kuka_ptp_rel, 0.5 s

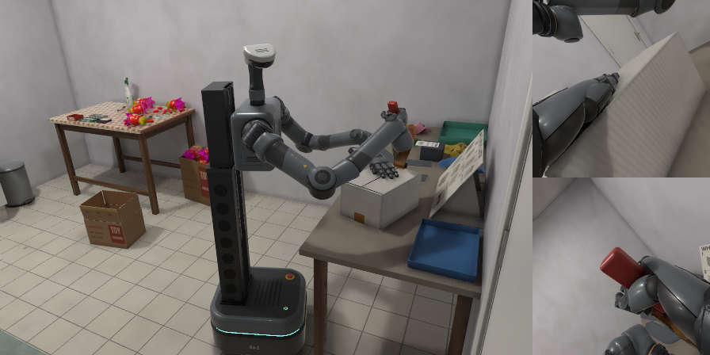R joints 51 39 -27 91 140 -48 13, 561 52 388, -57 82 -2, 78 55 30, 0, tips 18 44 119, 24 36 76, 6 34 77, -12 27 75. L joints 26 34 -28 109 76 -56 -33, 549 -2 99, 12 -42 -90, -26 86 -44, 26, tips 52 -105 74, 33 -143 96, 6 -153 101, -22 -144 97. Torso joints 583. Base. Camera 325 -1570 820, -15 90 -40, 99 14 -5

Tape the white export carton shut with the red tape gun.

R: PTP_REL {A1 -4.13, A2 0.65, A3 2.84, A4 2.98, A5 1.33, A6 -0.75, A7 -2.90}
L: PTP_REL {A1 0.03, A2 -0.01, A3 0.04, A4 -0.15, A5 0.13, A6 -0.01, A7 -0.13}
L: GRIP(24.3)
L: SET_thumb({thumb_x 2.2, thumb_y 1.5, thumb_z -0.1})
L: SET_middle({middle_x 0.0, middle_y -1.4, middle_z -0.3})
